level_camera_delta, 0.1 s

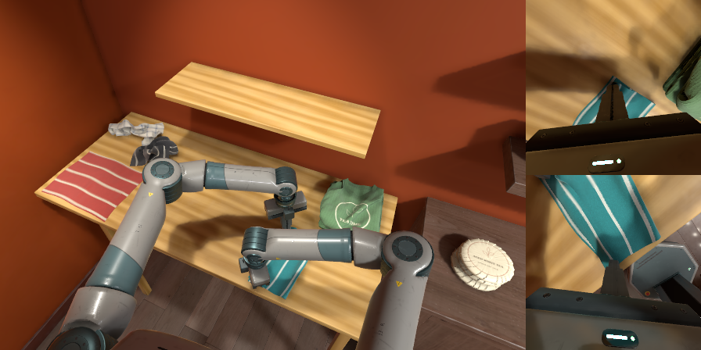R -12 964 438, -3 99 10, 27 10 -96, 0. L 97 963 624, 9 100 2, 96 -9 27, 2. Base. Camera 983, 1 74 67, 100 -2 0

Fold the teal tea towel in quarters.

R500499500500500500500 L500499500500501500498 B500500500
